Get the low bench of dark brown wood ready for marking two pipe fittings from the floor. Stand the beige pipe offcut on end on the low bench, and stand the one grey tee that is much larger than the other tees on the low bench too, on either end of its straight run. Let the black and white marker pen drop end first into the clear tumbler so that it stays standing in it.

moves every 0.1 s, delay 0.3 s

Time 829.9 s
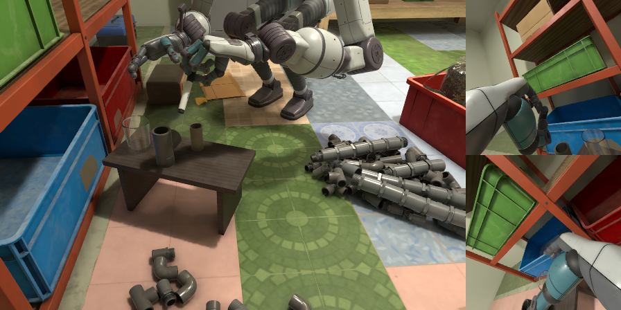C535 R435591504511518402403522493119t521486652i530630654m506630655e451599670 L467582459429569486553565554006t524461633i527427635m509444579e599602547

L454499507527492494500e463493466
R500500500 L454502507527492491500e462489461
L455505508524492491500e462488464
L458509508519494491500e464488471
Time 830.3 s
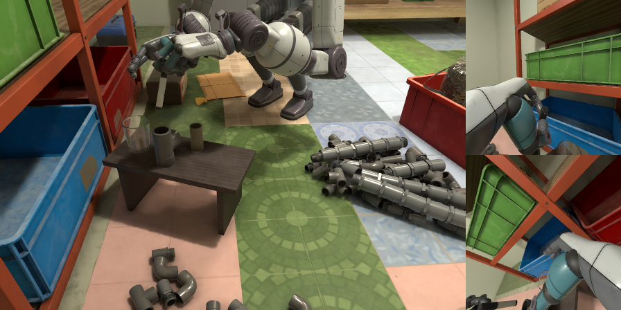C535 R435591504511518402403522493119t521486652i530630654m506630655e451599670 L448581462430571508547538580006t524461633i527427635m509444579e577604542

L465514507513496493500e474490479
L474518504507497496500e489492482
L485521502503498498500e501496489
L494519501
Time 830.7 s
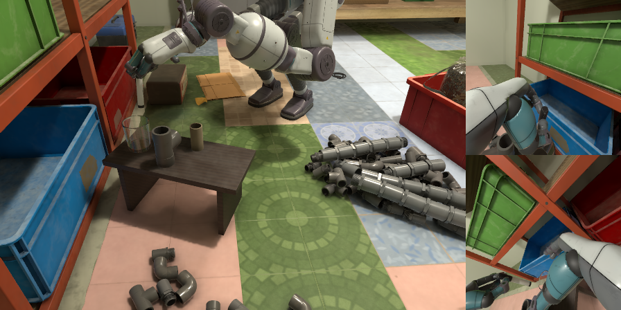C535 R435591504511518402403522493119t521486652i530630654m506630655e452599670 L431585466437574524541505591006t524461633i527427635m509444579e563599530

L499513501
Lt501494498i501507497
Lt500497499i500504498
L500499500
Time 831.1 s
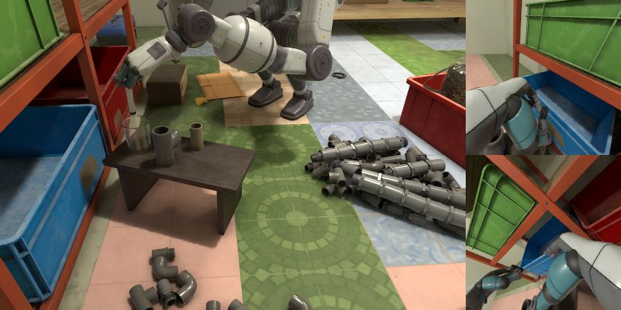C535 R435591504511518402403522493119t521486652i530630654m506630655e451599670 L425592467438574526539500592006t524461633i527427635m509444579e563598528

hold
hold
L500501500
L500508500
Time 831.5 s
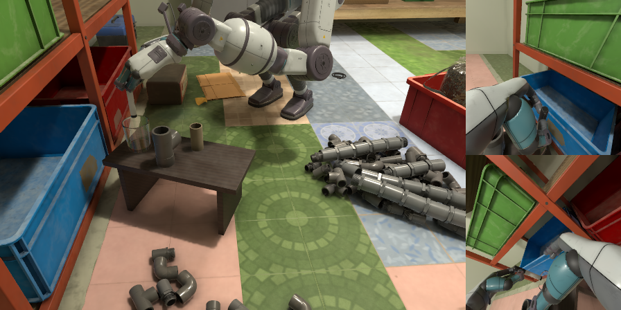C535 R435591504511518402403522493119t521486652i530630654m506630655e451599670 L425593467438574526539500592006t524462633i527426635m509444579e564599528

L501517500
L501526500
L501530500
L501531500
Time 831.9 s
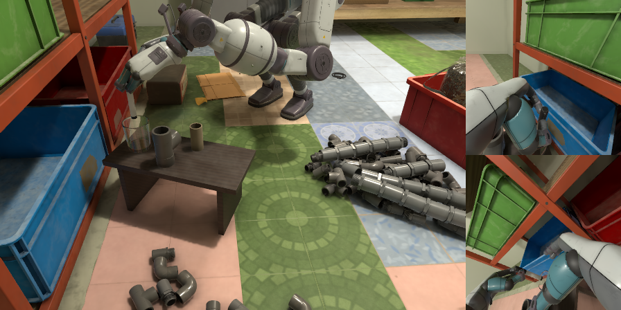C535 R435591504511518402403522493119t521486652i530630654m506630655e451599670 L425596467438574526539500592006t524462633i527426635m509444579e564599529

L501527500
L501521500
L501515500
L501508500
